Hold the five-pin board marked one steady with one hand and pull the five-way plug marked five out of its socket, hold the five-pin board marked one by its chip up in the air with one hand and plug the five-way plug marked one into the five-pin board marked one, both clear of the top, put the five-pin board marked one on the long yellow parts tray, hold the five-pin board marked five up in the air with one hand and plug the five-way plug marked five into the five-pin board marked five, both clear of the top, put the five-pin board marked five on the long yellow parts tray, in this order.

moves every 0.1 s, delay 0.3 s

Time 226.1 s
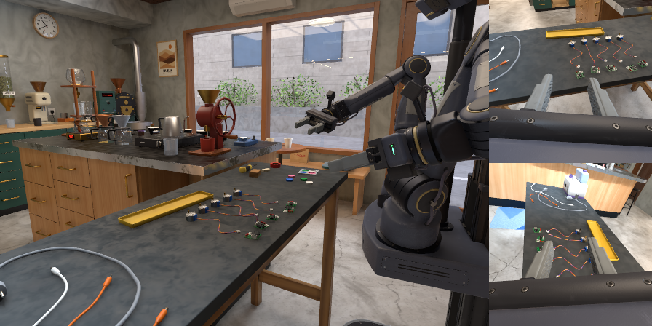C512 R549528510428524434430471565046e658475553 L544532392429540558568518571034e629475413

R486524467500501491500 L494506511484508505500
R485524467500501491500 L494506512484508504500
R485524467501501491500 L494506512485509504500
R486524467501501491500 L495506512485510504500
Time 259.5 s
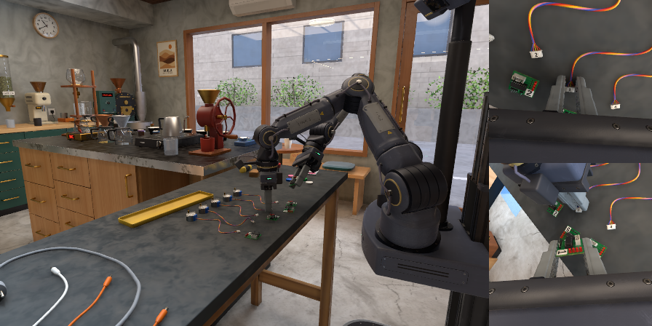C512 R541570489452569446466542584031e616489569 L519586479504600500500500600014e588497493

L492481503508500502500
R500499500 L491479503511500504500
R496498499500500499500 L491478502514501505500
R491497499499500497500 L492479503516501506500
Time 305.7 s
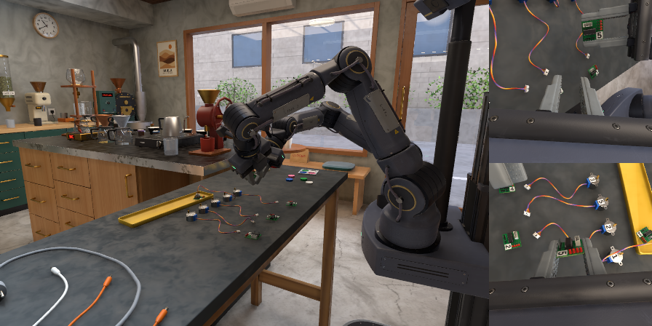C512 R504564489451570448418483555031e589520575 L509557462510576564571449549024e572479451

L501505498501487513500
L501504499501486511500
L500504499502485511500e521494498
R501499500 L500505499503485510500
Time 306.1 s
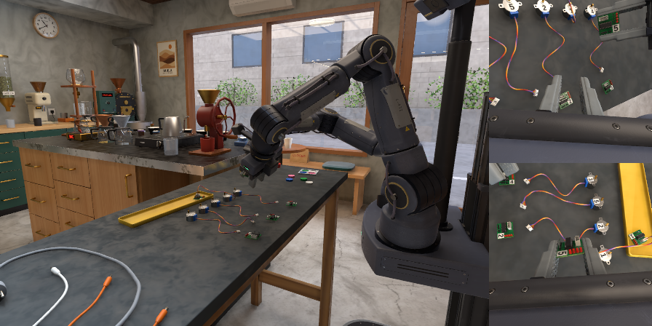C512 R503563492454570446415483550031e588523576 L509559461483575564570464562024e584474447

L501505498503485509500
L501505498503484508500
L501505498502483506500
L501505498502483504500
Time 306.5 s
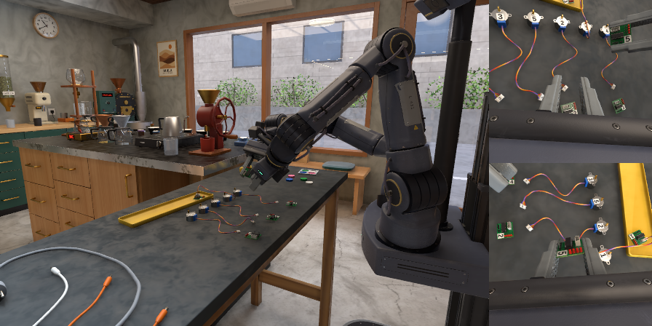C512 R503563492454570446415483550031e588523576 L509562461457568560559471575024e592472445

L501506498502483503500
L501506497502483502500
L501506498502483501500
L502506498501482499500
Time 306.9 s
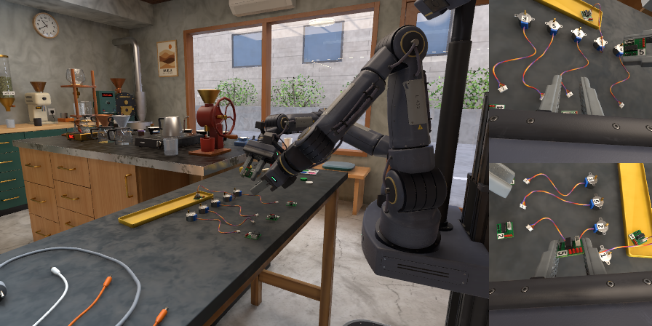C512 R503563492454570446415483550031e588523576 L509564460438562548541473587024e598471448

L502506497500482497500
L501506497499483496500e513510531
L501507498497484495500e512508524
L501506498496484494500e509502507
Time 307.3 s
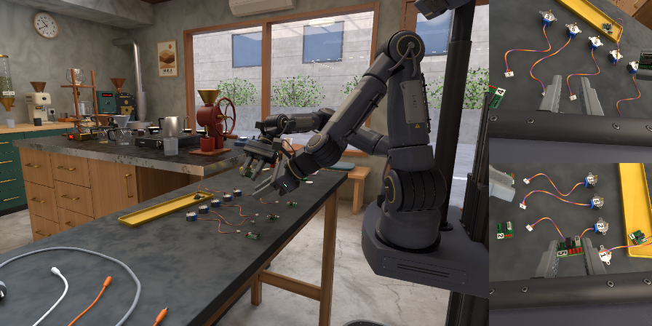C512 R503563492454570446415483550031e588523576 L509567459427561531516471594024e602474459

L501506497496484493500
L502507497494484493500
L501506497493485493500
L501505497492486493500
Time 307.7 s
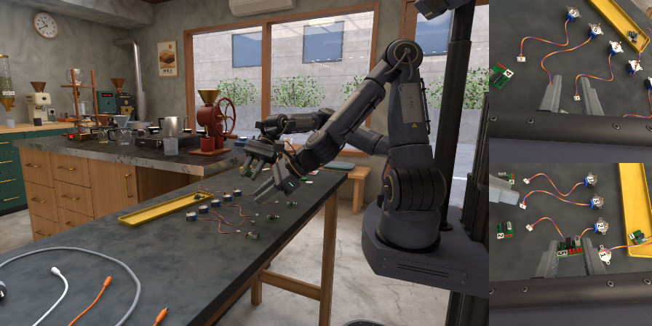C512 R503563492454570446415483550031e588523576 L509570458428568510490475596024e606475463

L501505496492486493500
L501507496492488493500
L500510497492490494500
L498512497494493496500
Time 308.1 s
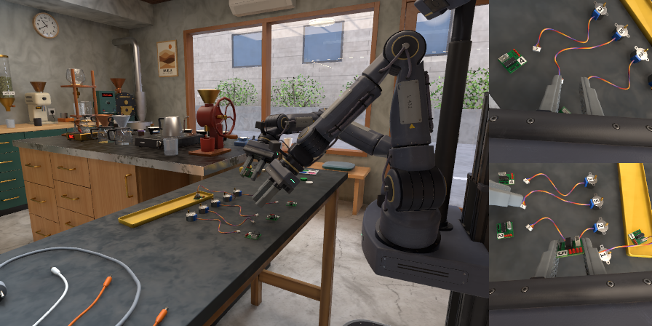C512 R503563492454570446415483550031e588523576 L509573457436575487466487593024e599472452

L497512497497496498500
L497509497
L498506498500500499500
hold
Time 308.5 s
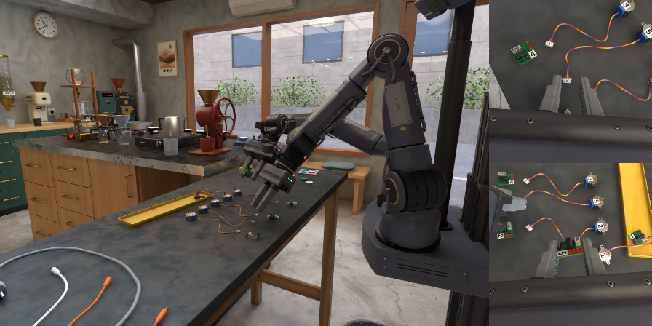C512 R503563492454570446415483550031e588523576 L508578455444578471454499589024e592475459

L501500499500500500500
hold
hold
hold
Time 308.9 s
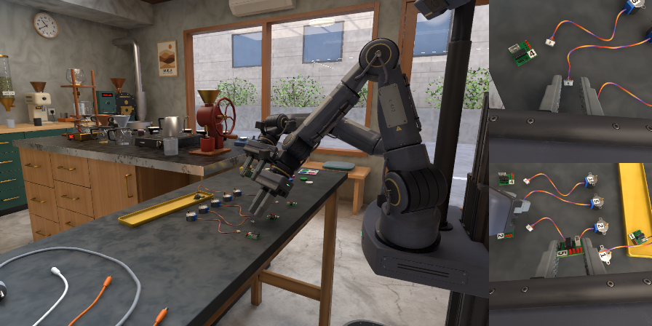C512 R503563492454570446415483550031e588523576 L507581455445579471453500588024e590476460

hold
hold
R500499499
hold
R501500499
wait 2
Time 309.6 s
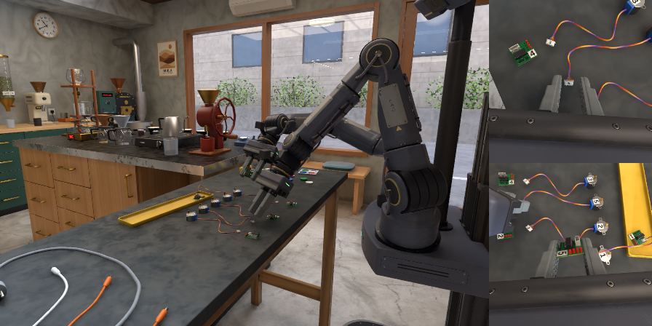C512 R502563492454570446415483550031e588523576 L508581455445578471453500588024e590476461

L500500499500499500500
L499501498500498500500
L497503497500497500500
L496505496500496500500
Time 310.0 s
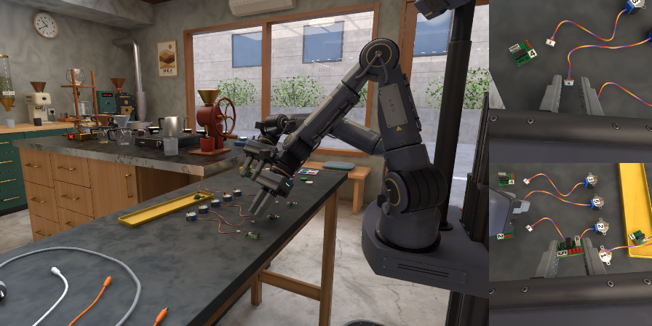C512 R502563492454570446415483550031e588523576 L507581455446578470452500588024e590476461

L496506496500497500500
L497505497
L498503498500499501500
L499502499
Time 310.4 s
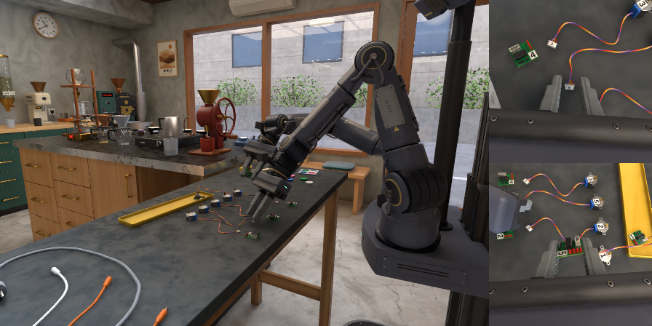C512 R502563492454570446415483550031e588523576 L506583453447579468448500586024e587477463

hold
hold
L501500499501500500484
hold
